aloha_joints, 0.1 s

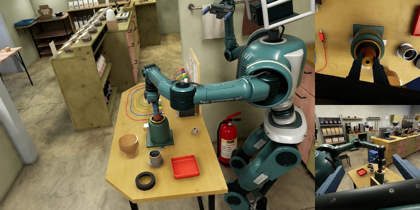R joints 50 44 24 117 -53 90 -16, 306 -244 521, 19 98 -7, 96 -18 21, 110. L joints 97 37 -97 87 -84 88 -116, 517 182 174, 0 0 -100, -25 97 0, 24. Torso joints 408. Base. Camera 87 1086 798, 36 -78 -51, -93 -35 -12
[1.693, 0.638, -1.693, 1.518, -1.472, 1.530, -2.020, 0.21, 0.871, 0.763, 0.419, 2.047, -0.922, 1.571, -0.277, 1.00, 0.408, 0.000, 0.000, 0.000]

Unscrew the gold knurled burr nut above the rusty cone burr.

[1.704, 0.637, -1.708, 1.517, -1.461, 1.522, -1.560, 0.00, 0.873, 0.764, 0.418, 2.046, -0.922, 1.570, -0.276, 1.00, 0.408, 0.000, 0.000, 0.000]
